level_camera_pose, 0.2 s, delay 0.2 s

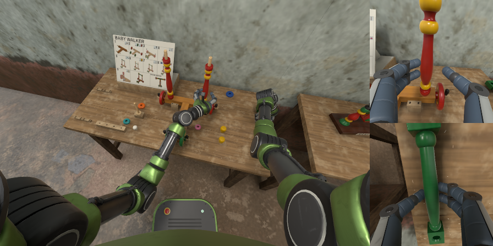R 492 816 529, 0 100 0, -98 0 17, 19, tips 0 -18 144, 12 18 146, -12 18 146. L 114 601 573, 26 19 95, 97 0 -26, 39, tips 0 29 146, 12 -28 147, -12 -27 146. Base. Head 0 57. Camera 841, 0 84 54, 100 0 0
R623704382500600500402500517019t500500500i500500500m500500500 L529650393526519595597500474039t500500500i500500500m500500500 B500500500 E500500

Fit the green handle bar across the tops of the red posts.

R615686385500600501400500496004t500514495i500487496m500488496 L534658379523550583596501473040t500501500i500499500m500500501
